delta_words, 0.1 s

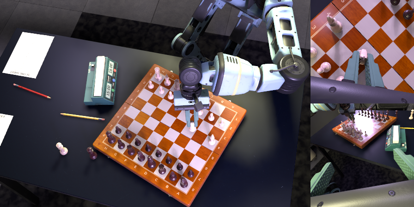R -227 968 1119, 28 39 -88, -95 -1 -31, 110. L 26 1160 549, 1 92 -40, -100 1 -1, 13. Base. Camera 1232, -7 88 47, 100 8 0

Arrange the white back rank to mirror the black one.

R right 0 L right 10 up 24 away 4 cw 1 close 13 B500500500
